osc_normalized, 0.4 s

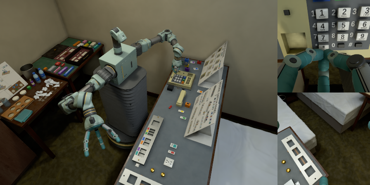R 485 -683 437, 76 -43 -49, -64 -63 -44, 142, tips 0 -82 147, 71 41 147, -71 41 147. L 373 377 79, 0 0 -100, 60 -80 0, 0, tips 0 7 146, 6 -4 146, -6 -4 146. Base. Camera 876 -893 1182, -42 56 -71, 83 56 -6

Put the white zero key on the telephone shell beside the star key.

[-0.002, -0.001, 0.000, 0.000, 0.000, 0.000, -1.00, 0.000, 0.000, 0.000, 0.000, 0.000, 0.000, 0.000, 0.000, 0.000, -0.142, 0.324, 0.052, 0.002, 0.001, -0.813, 0.57, 0.000, 0.151, 0.020, 0.141, -0.082, 0.030, -0.147, -0.085, 0.032, 0.000, 0.000, 0.000]
